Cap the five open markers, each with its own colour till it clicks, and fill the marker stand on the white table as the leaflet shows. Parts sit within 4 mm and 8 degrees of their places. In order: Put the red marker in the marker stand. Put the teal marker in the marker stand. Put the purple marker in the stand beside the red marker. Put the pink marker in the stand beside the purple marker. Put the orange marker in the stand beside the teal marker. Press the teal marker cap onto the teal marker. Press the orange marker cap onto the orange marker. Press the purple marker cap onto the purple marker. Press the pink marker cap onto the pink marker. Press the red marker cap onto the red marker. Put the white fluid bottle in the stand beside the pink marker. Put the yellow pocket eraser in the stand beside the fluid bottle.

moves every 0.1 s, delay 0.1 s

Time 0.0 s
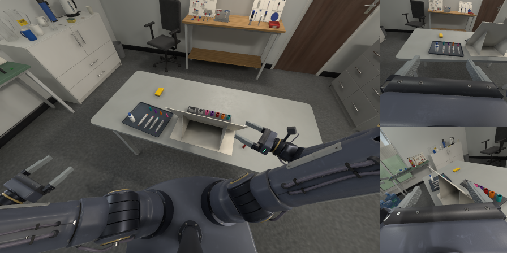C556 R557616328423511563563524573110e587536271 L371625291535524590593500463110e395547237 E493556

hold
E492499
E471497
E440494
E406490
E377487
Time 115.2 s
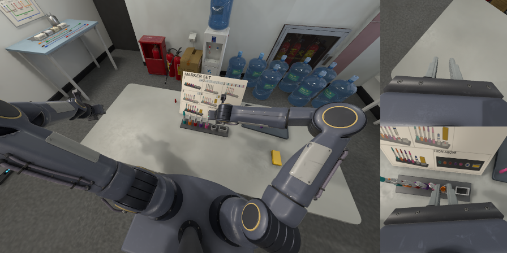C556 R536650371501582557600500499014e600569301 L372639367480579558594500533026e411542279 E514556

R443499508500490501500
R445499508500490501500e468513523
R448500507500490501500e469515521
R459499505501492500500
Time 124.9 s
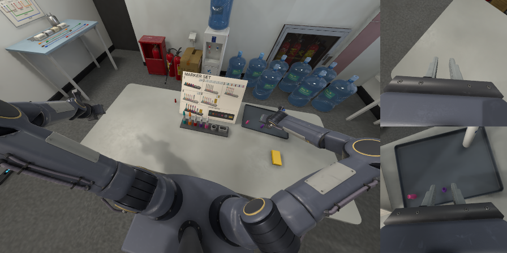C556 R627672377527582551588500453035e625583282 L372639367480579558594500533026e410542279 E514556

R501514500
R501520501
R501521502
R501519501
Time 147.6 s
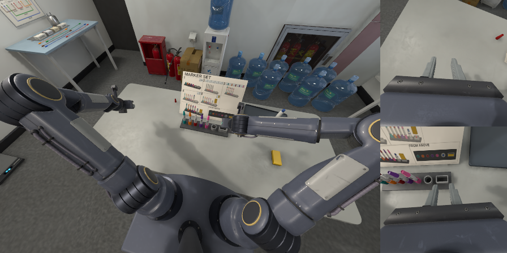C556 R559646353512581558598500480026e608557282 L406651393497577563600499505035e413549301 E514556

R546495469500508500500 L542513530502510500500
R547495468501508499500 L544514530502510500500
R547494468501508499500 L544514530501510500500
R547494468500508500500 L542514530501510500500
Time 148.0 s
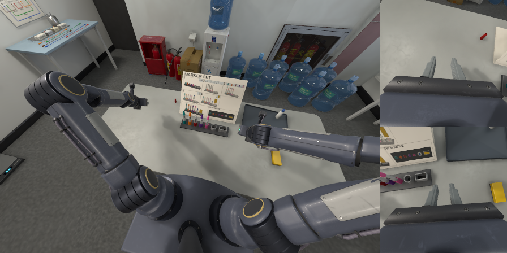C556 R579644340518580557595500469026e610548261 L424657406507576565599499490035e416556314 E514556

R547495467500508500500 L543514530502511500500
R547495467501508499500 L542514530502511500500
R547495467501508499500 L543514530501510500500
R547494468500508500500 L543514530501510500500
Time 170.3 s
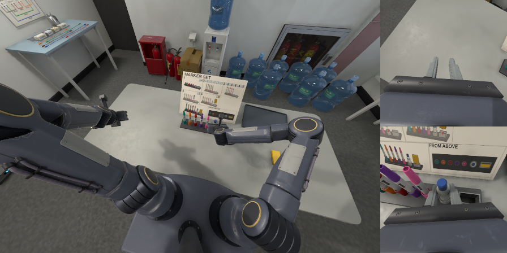C556 R541673375501561579600500498026e604595310 L406639359487579560598500522026e428532276 E514556

R500505499500500501511
hold
hold
hold
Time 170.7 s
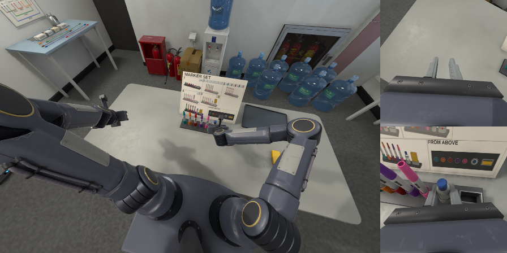C556 R541675375501561579600501498026e604597310 L406639359487579560598500522026e428532276 E514556

hold
hold
hold
R501500499
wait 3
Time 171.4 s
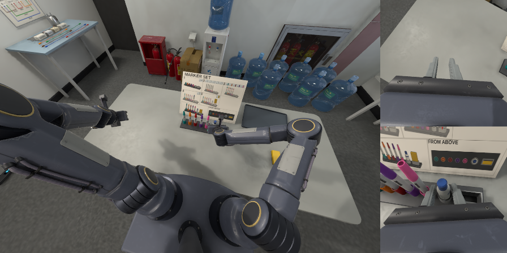C556 R541675375501561579600501498037e604598310 L406639359487579560598500522026e428532276 E514556

R500490490
R501481481499500500500
R509475471496500500500
R518476466493501501534
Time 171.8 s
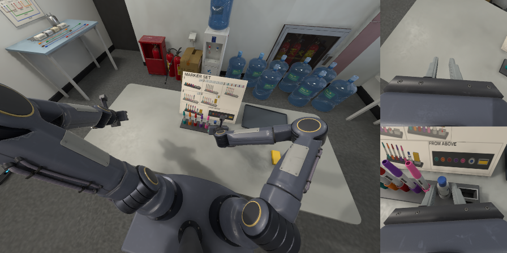C556 R542670370501562578600501498037e605594309 L406639359487579560598500522026e428532276 E514556

R530481463488502501500e523461464
R540488463483502502500
R546491463480502502500
R547492462480502502500
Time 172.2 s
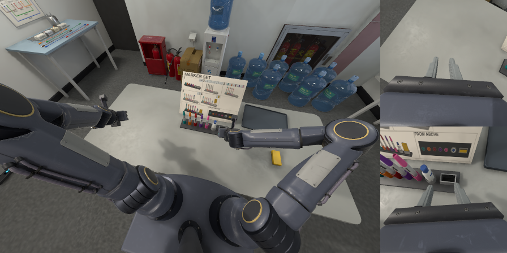C556 R555664355501576565600502496057e614578295 L406639359487579560598500522026e428532276 E514556

R546492464480503503500
R547494466480503503500e499465454
R549496469480503503500e503479460
R549500471480503503500e509494468
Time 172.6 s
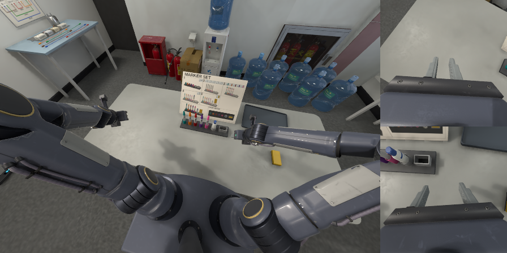C556 R575661341501591541600503491071e615559274 L406639359487579560598500522026e428532276 E514556

R548502475480502502500
R549505478480502502500
R549508480480502503500
R549511482481503503500
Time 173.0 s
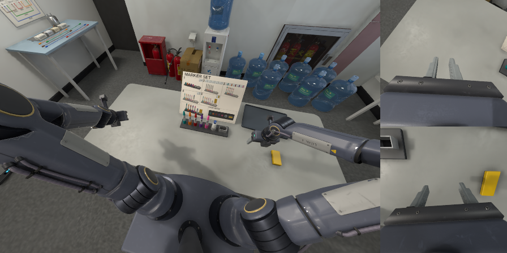C556 R596662331499599513599503487071e620559264 L406639359487579560598500522026e427532276 E514556

R551512484481503502500
R551513486481502502500
R550514488481502502500
R548514489481502501500
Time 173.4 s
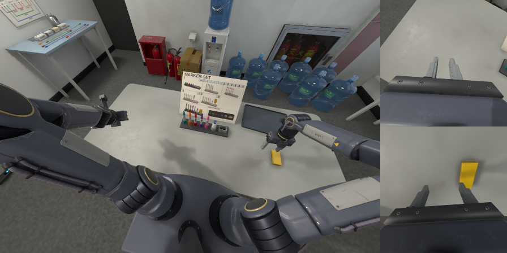C556 R617668325494599485598503482071e626569265 L406639359487579560598500522026e427532276 E514556

R537510491485502501500
R527507493489501500500
R514503496
R505500498498500499500
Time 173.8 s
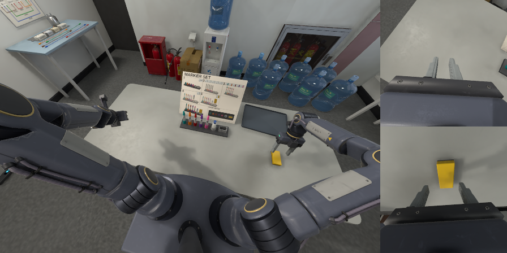C556 R631672322492594466598501480071e628579273 L406639359487579560598500522026e427532276 E514556

hold
hold
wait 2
R499500500
hold
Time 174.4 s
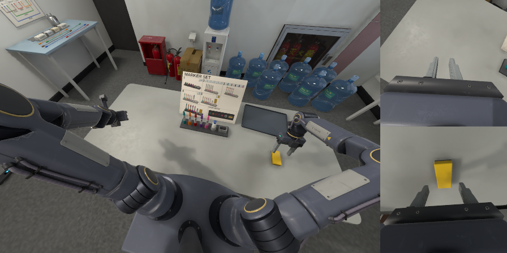C556 R632672322493594466598500480071e628580273 L406639359487579560598500522026e427532276 E514556

hold
hold
R500508500e503508500
R500516500501501500500
R501523500
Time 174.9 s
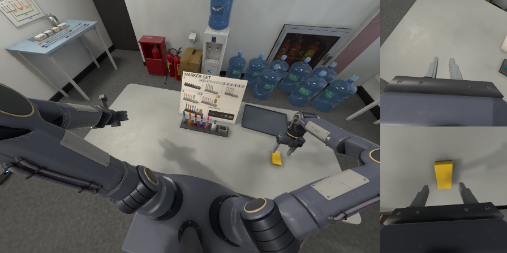C556 R632673322493594466598500480071e629581274 L406639359487579560598500522026e427532276 E514556

R502524500500501500500
R501522500
R501518500
R500510500
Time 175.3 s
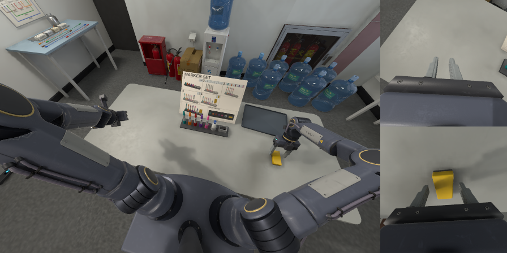C556 R632683323492594466598500478071e630588276 L406639359487579560598500522026e427532276 E514556

hold
hold
R500499499500500500460
R500499499500500500460
R500499499500500500460
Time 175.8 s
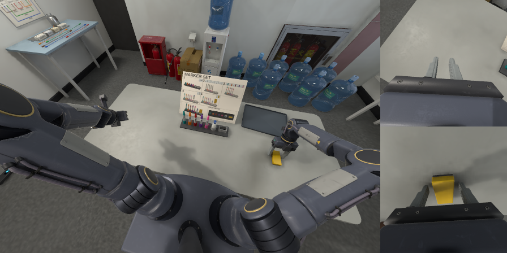C556 R632686323492594466598500478071e630589276 L406639359487579560598500522026e427532276 E514556

R499499499500500500460
R499499499500500500460
R499499499500500500490
R500499500501500500490
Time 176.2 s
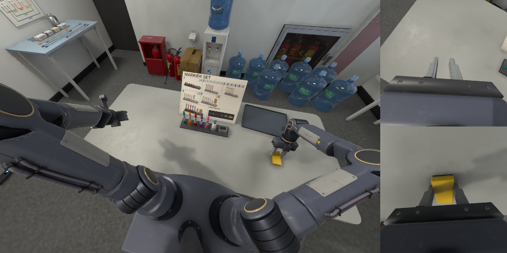C556 R632686323492594466598500478044e630589276 L406639359487579560598500522026e427532276 E514556

R500499500501500500490
hold
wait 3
R499488500
R496476501502500499500
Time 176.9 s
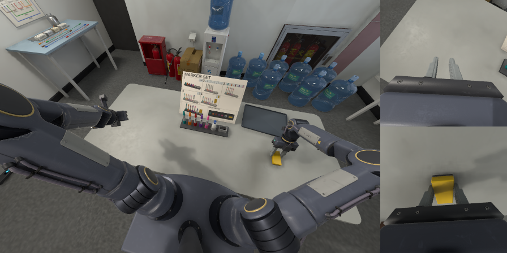C556 R632686323492594467598500478044e630589276 L406639359487579560598500522026e427532276 E514556

R487470507507500498500
R478472514512500497500
R472478519516500497500
R469485520518500496500
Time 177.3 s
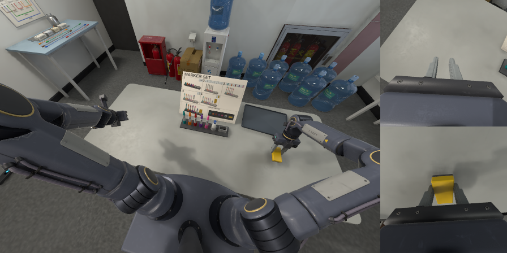C556 R627676326495597476598500478044e629580272 L406639359486579560598500522026e427532276 E514556

R468489519519501496500
R468490519519501496500
R468490519519500496500
R468490518518500496500e491484497
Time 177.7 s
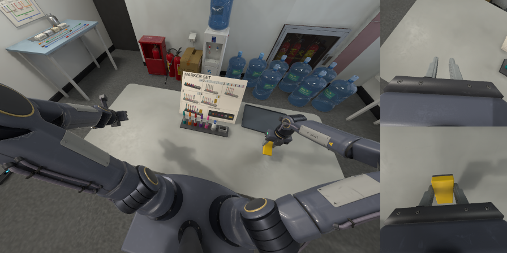C556 R614670334501600502597500477044e625570268 L406639359486579560598500522026e427532276 E514556

R468491517518500496500e490485500
R467491517519500496500e487484504
R467491516519500496500e485484508
R468491515518500496500e488489511
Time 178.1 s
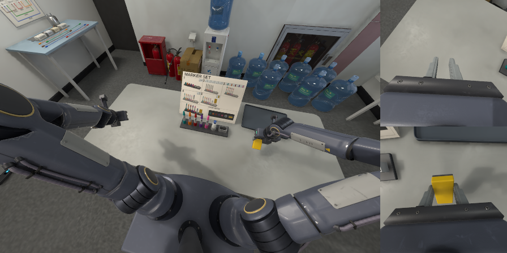C556 R601667342507596529597500478044e621563268 L406639359487579560598500522026e427532276 E514556

R468492514518500496500e494499513
R466493514519500496500
R467493514519500496500
R467493515519500496500
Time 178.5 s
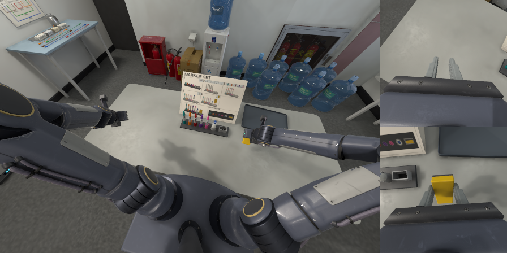C556 R587664348512584552598500478044e618562273 L406639359487579560598500522026e427532276 E514556

R467493515519500495500
R467493515520500495500
R467494514520500496500
R468495513519500496500
